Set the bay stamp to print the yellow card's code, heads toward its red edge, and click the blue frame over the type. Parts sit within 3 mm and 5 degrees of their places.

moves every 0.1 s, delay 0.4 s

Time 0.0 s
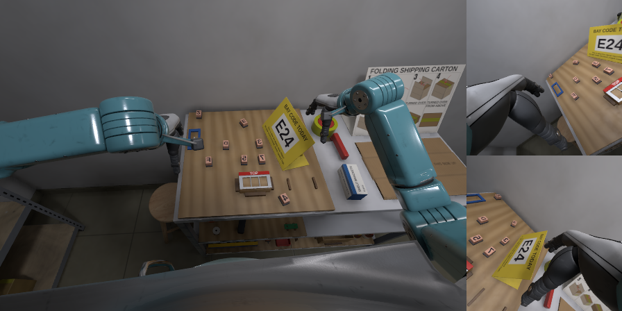C556 R560611358500600500487500599096t515488623i521606624m504606625e590593274 L461597324500600500512500401096t515512623i521394624m504394625e392557284 E493555

hold
B500501497
B500502490
B500504480
B501506470
B501508461
B501510453
B501511445
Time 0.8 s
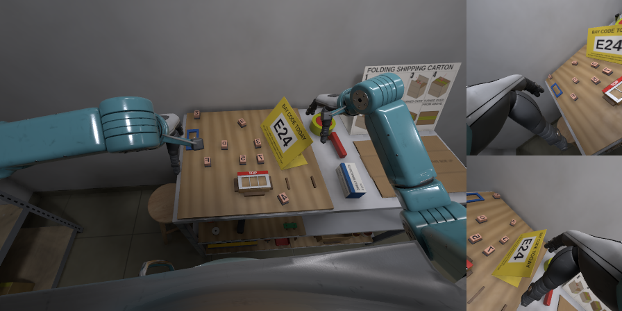C556 R560611358500600500487500599096t515488623i521606624m504606625e590593274 L461597324500600500512500401096t515512623i521394624m504394625e392557284 E493555

B501513438
B501514433
B502515428
B502516424
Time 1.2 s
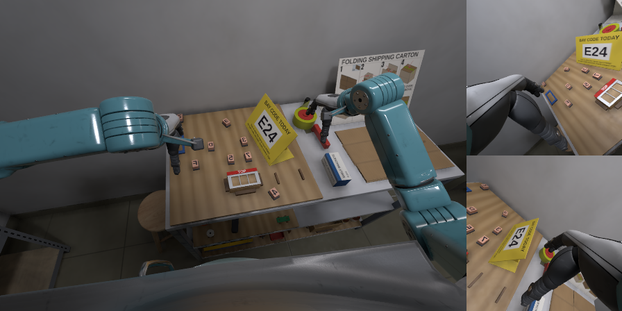C556 R560611358500600500487500599096t515488623i521606624m504606625e590593274 L461597324500600500512500401096t515512623i521394624m504394625e392557284 E493555

B502516422
B502516422
B502516422
B502516423
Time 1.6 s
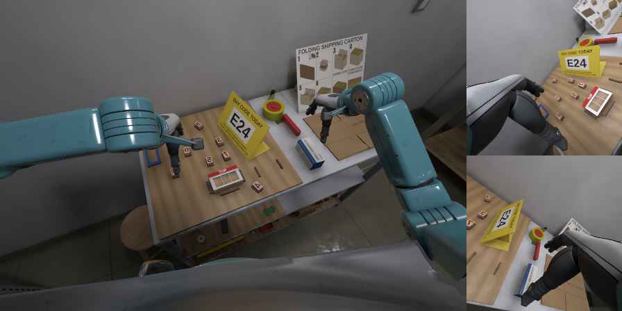C556 R560611358500600500487500599096t515488623i521606624m504606625e590593274 L461597324500600500512500401096t515512623i521394624m504394625e392557284 E493555

B502515426
B502514430
B502513435
B501512441
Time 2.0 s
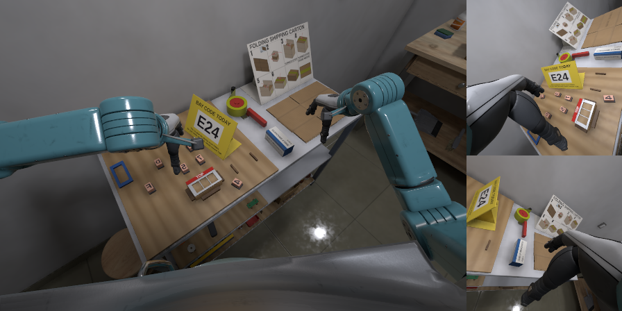C555 R560611358500600500487500599096t515488623i521606624m504606625e590593274 L461597324500600500512500401096t515512623i521394624m504394625e392557284 E493555

B501511448
B501509457
B501507466
B500505475
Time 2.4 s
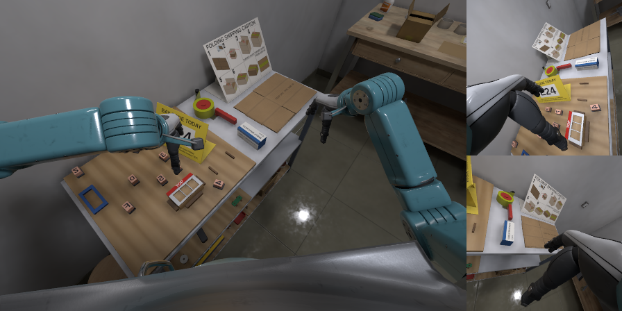C556 R560611358500600500487500599096t515488623i521606624m504606625e590593274 L461597324500600500512500401096t515512623i521394624m504394625e392557284 E493555

B500503484
hold
hold
hold
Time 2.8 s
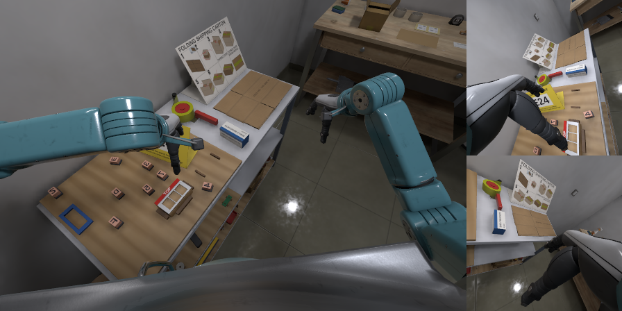C556 R560611358500600500487500599096t515488623i521606624m504606625e590593274 L461597324500600500512500401096t515512623i521394624m504394625e392557284 E493555

hold
hold
hold
R500503500 L500503500e501509499
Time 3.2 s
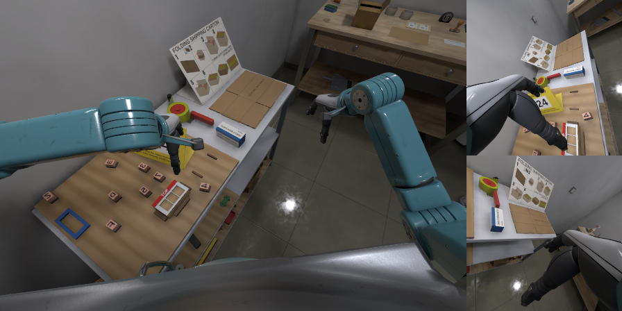C556 R560611358500600500487500599096t515488623i521606624m504606625e590593274 L461597324500600500512500401096t515512623i521394624m504394625e392557284 E493555

R500508500e501508500 L500508500e502520497
R500514500e502513500 L500514500e503529497
R500519500e502518500 L500519500e504534497
R500524500e502522500 L500524500e504538497
R500528500e501524499 L500528500e504540496
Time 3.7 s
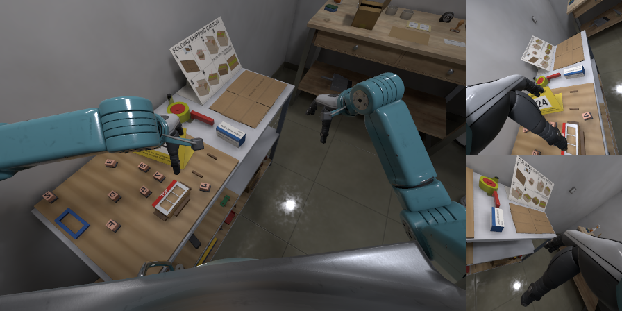C555 R560611358500600500487500599096t515488623i521606624m504606625e590593274 L461597323500600500513500401096t515512623i521394624m504394625e392559283 E493555

R500527500e501523499 L500527500e504537496
R500524500e501521500 L500524500e503532498
R500520500e501520501 L500520500e503528500
R500521500e501521501 L500520500e503528500
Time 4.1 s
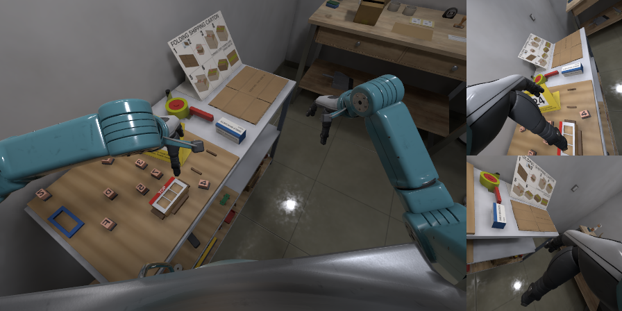C556 R560612357500600500487500599096t515488623i521606624m504606625e591593273 L461598323500600500512500401096t515512623i521394624m504394625e394566280 E493555

R500521500e501521501 L500522501e503529500
R500521500e501521502 L500521501e503529500
R500521500e502521502 L500521500e503529500
R501521500e502521502 L500521499e503529500
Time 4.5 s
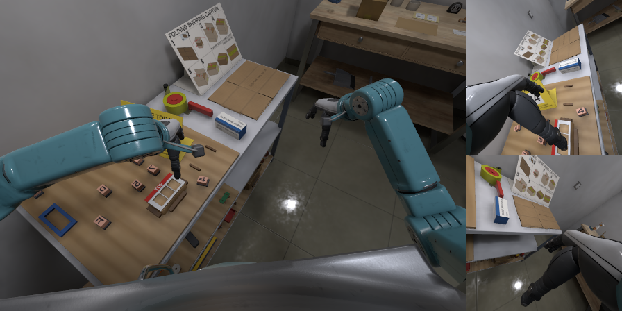C556 R560613356500600500487500599096t515488623i521606624m504606625e592592272 L461599321500600500513500401096t515512623i521394624m504394625e395569278 E493555

R500521500e501522501 L500522500e503530500
R500521500e501522502 L501521500e504529501
R500522500e502522502 L500522500e504530500
R500522500e502522502 L500522500e504531500
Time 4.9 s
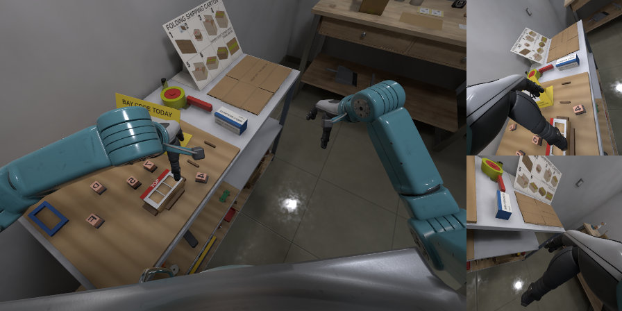C556 R560613354500600500487500599096t515488623i521606624m504606625e593593271 L461599320500600500513500401096t515512623i521394624m504394625e397573277 E493555

R500522500e502522502 L500521500e505531500
R500521500e502522502 L500521500e505532500
R500520500e502521502 L500520500e506533500
R500516500e503520503 L500517500e507531502
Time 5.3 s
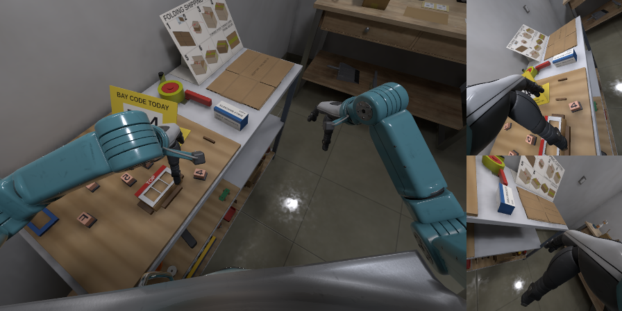C556 R560613352500600500487500599096t515488623i521606624m504606625e594593269 L461599318500600500513500401096t515512623i521394624m504394625e398577275 E493555

R500511500e503515504 L500511500e508526501
Re502507502 L500505500e508518499
Le505508498
L500501499
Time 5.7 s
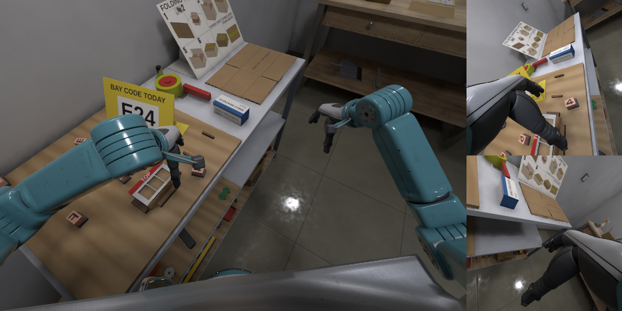C556 R561611349500600500487500599096t515488623i521606624m504606625e595593267 L462598315500600500513500401096t515512623i521394624m504394625e401581272 E493555

hold
hold
hold
E504499
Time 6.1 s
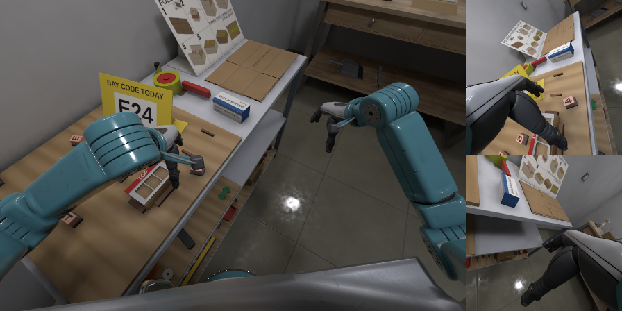C556 R561610349500600500487500599096t515488623i521606624m504606625e596592267 L462596314500600500513500401096t515512623i521394624m504394625e403583272 E493555

E522494
E551487
E585478
E614471
E631466
E635465
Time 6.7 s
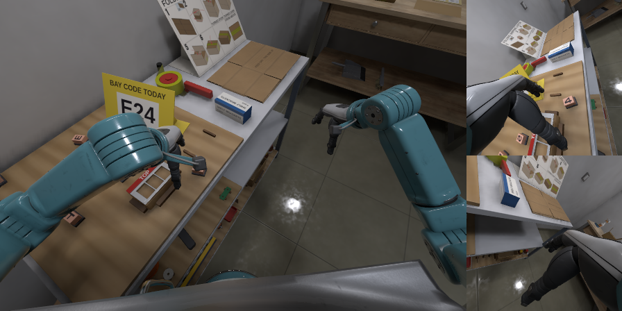C555 R567611345500600500492500600096t515488623i521606624m504606625e598592262 L466597316500600500508500400096t515512623i521394624m504394625e405584276 E496554

E624468
E600475
E565484
hold
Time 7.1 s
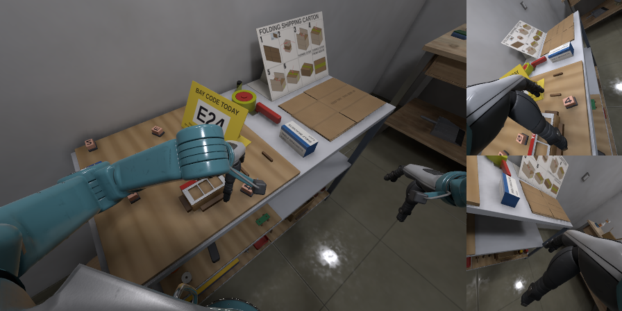C548 R612613297500600500540500592096t515488623i521606624m504606625e600595209 L509599318500600500460500408096t515512623i521394624m504394625e437586311 E524547

hold
hold
hold
hold
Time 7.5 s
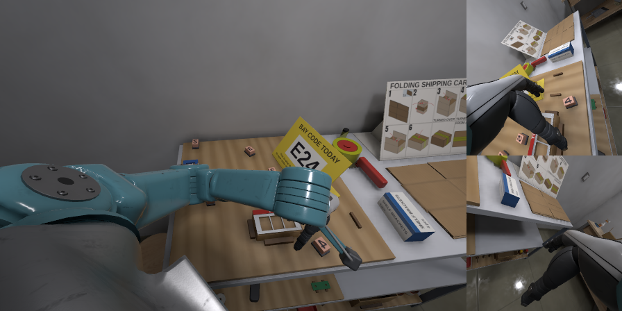C542 R629615243500600500573500568096t515488623i521606624m504606625e583597167 L543602304500600500426500432096t515512623i521394624m504394625e475588327 E548541

hold
L496498505500501500500t500499500i500501500m500501500
L492496513501502501500t500494501i500506501m500507500
L484495525501504501500t500489501i500511501m500512500
L477495535502507501500t500485501i500514501m500512500
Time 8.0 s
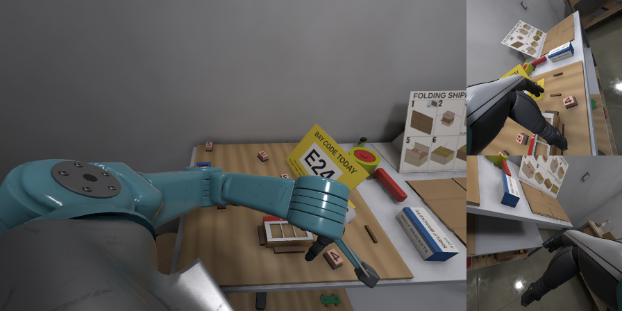C541 R629615239500600500575500566096t515488623i521606624m504606625e581597165 L545602303500600500425500434096t515512623i521394624m504394625e477589327 E549541

L470497544502508502500t500487500i500512500m500512500
L466498549502509502500t500488500i500511500m500512500
L465499552503509502500t500487500i500511500m500512500
L465499553503509502500t500487500i500511500m500512500e431460509
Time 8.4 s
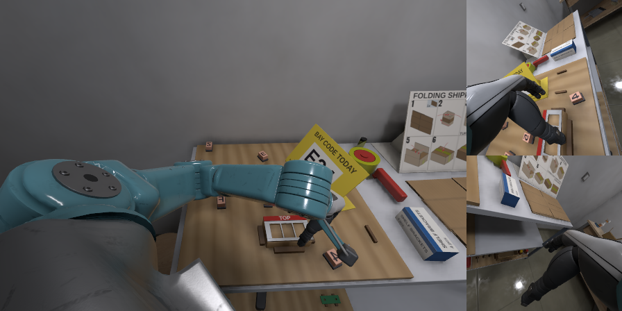C541 R629615239500600500575500566096t515488623i521606624m504606625e581597165 L539600312499600502421500439080t515501624i521406626m504405625e466585333 E549541

L465500553503509502500t500496500i500502500m500501500e435453504
L465501552503509501500t501480496i500513498m500507498
L465502552503509501500t500499500i500504500m500505500
L465502552504509501500t500501500m500504500
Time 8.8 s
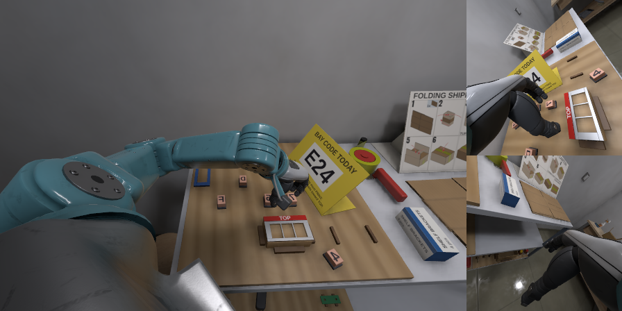C541 R629615239500600500575500566096t515488623i521606624m504606625e581597165 L525599333496600506413500450049t515485625i521421626m504420625e438573339 E549541

L465503552504509501500m500501501
L465503552503509501500
L465504553503509501500
L465505553504509500500
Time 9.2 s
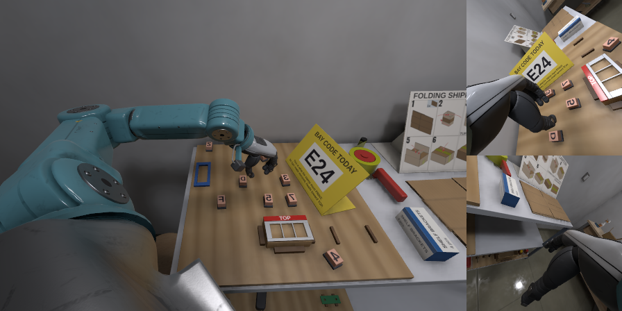C541 R629615239500600500575500566096t515488623i521606624m504606625e581597165 L509600355495599511407500462037t516478624i521427625m504426625e417550337 E549541

L465506552504509500500
L465507552504509501500
L466509552504509501500
L466512551504510501500
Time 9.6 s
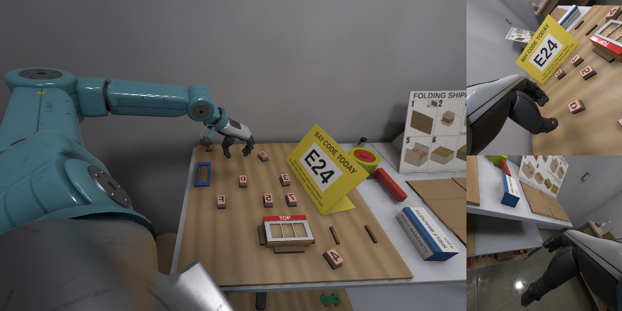C541 R629615239500600500575500566096t515488623i521606624m504606625e581597165 L494602378496599516403500475039t515480624i521426626m504426625e411536334 E549541

L466515550504510501500
L468518547504508501500
L475524535503506501500
L484526522503504501500
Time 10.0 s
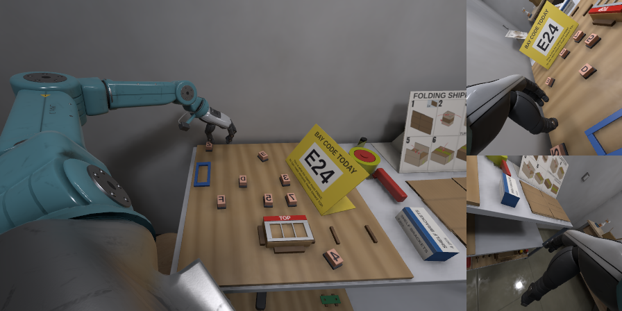C541 R629615239500600500575500566096t515488623i521606624m504606625e581597165 L480605400498598522401500488039t515480624i521426626m504426625e413543335 E549541

L492523511502502501500
L497518504501501501500
L500513501
L500508500
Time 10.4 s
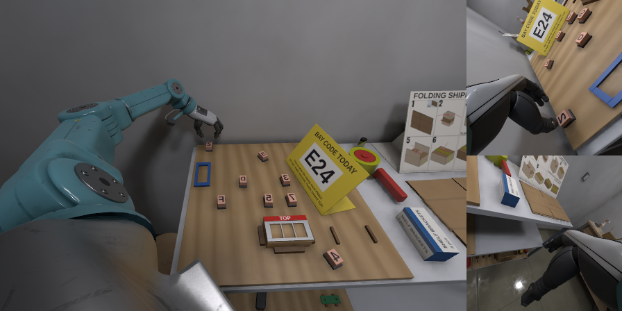C541 R629615239500600500575500566096t515488623i521606624m504606625e581597165 L469614415500597525400501497039t515480624i521426626m504426625e423558339 E549541

L500504500
hold
hold
L501503499t500498501i500504500m500503500
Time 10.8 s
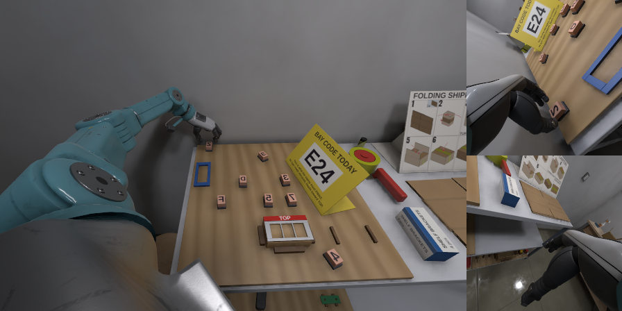C541 R629615239500600500575500566096t515488623i521606624m504606625e581597165 L468620416500597526400500498039t515480624i521426626m504426625e426561339 E549541

L502507498500501500500t500495501i500506500m500505500
L502511498t500495500i500506500m500505500
L501512499t500494500i500506500m500505500
L500511500t500495500i500506500m500505500
L500508500t500495500i500506500m500505500
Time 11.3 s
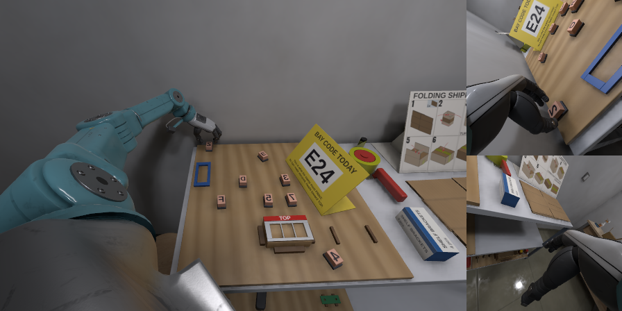C541 R629615239500600500575500566096t515488623i521606624m504606625e581597165 L469621416500596526400500499037t515479625i521428626m504427625e427562339 E549541

Lt499495500i500506500m500505500
Lt499500500i500501500m500505500
Lt500494498i500505498m500501499
R500500500 Lt502485495i499510496m500503498
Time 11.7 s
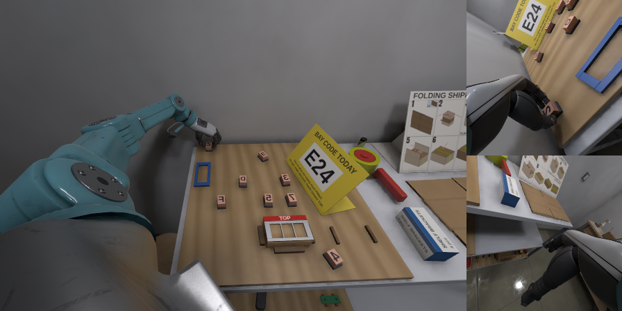C541 R629615239500600500575500566096t515488623i521606624m504606625e581597165 L469626415500597526400500499023t516473625i521436626m504434625e428564339 E549541

Lt503476492i499515495m500506497
L500499500t503475492i499516494m500507497
L502493498500502500500
L504485494500506500500t502477492
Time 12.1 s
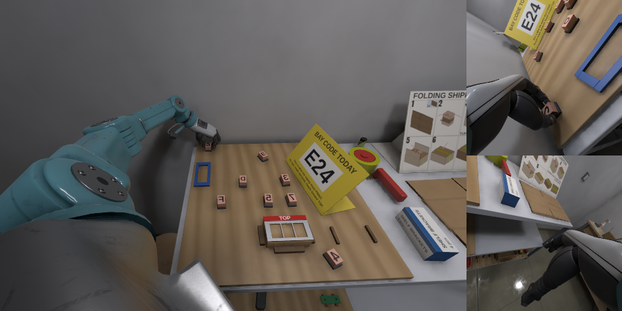C541 R629615239500600500575500566096t515488623i521606624m504606625e581597165 L469626415500596526400500499020t515472624i521438625m504436625e428564339 E549541

L510478484500514500500e490487500
L516476473500524500500e492486502
L521478465500532500500
L525482460500538500500
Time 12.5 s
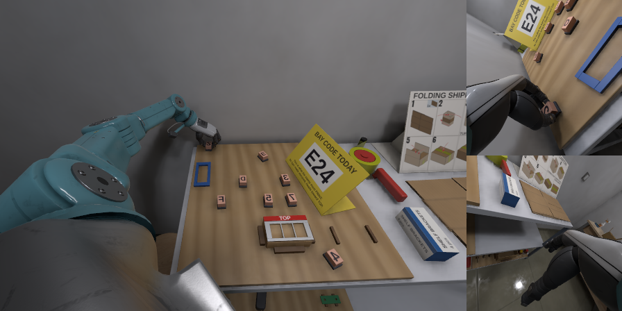C541 R629615239500600500575500566096t515488623i521606624m504606625e581597165 L470624414501596526400500503019t515471624i521438626m504437625e427563339 E549541

L527485457499540500500
L527488456499541500500
L527490456499541500500
L528492456499541500500
